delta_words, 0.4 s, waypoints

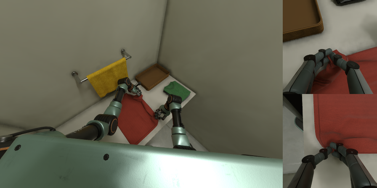R 137 758 259, -34 92 -18, -64 -9 76, 0, tips 0 -3 145, 12 8 149, -12 12 144. L -15 727 478, 46 87 18, 38 -1 -93, 0, tips 0 7 146, 12 -2 148, -12 -6 148. Base. Head 5 57. Camera 790, 0 84 54, 100 0 0

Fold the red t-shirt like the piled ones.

R right 11 down 8 away 9 tipaway 3 tipright 5t500513493i500482492m500498499 L right 29 down 20 away 30 tipaway 5 cw 5 tipright 3t500474484i500521488m500521489 B500500500
